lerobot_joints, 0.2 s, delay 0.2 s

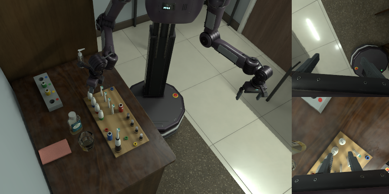R joints -13 24 0 109 58 -106 56, 346 -409 145, -6 -18 -98, -95 31 0, 40. L joints 0 0 37 96 1 -97 -38, 375 457 106, 0 0 -100, 0 -100 0, 110. Torso joints 843. Base. Camera 1217 -239 1256, -59 8 -80, 4 100 7
{"right_j1.pos": -13.2, "right_j2.pos": 24.3, "right_j3.pos": -0.2, "right_j4.pos": 108.6, "right_j5.pos": 57.9, "right_j6.pos": -105.9, "right_j7.pos": 55.9, "right_grip.pos": 36, "left_j1.pos": 0.3, "left_j2.pos": 0.4, "left_j3.pos": 37.1, "left_j4.pos": 96.2, "left_j5.pos": 1.0, "left_j6.pos": -96.7, "left_j7.pos": -38.1, "left_grip.pos": 100, "t1.pos": 842.5, "forward.pos": 0.0, "left.pos": 0.0, "turn_left.pos": 0.0}

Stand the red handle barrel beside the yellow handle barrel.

{"right_j1.pos": -5.0, "right_j2.pos": 19.4, "right_j3.pos": -13.2, "right_j4.pos": 106.0, "right_j5.pos": 59.7, "right_j6.pos": -107.2, "right_j7.pos": 72.9, "right_grip.pos": 36, "left_j1.pos": 0.3, "left_j2.pos": 0.3, "left_j3.pos": 37.2, "left_j4.pos": 96.3, "left_j5.pos": 1.0, "left_j6.pos": -96.7, "left_j7.pos": -38.2, "left_grip.pos": 100, "t1.pos": 842.4, "forward.pos": -0.1, "left.pos": 0.0, "turn_left.pos": 0.0}
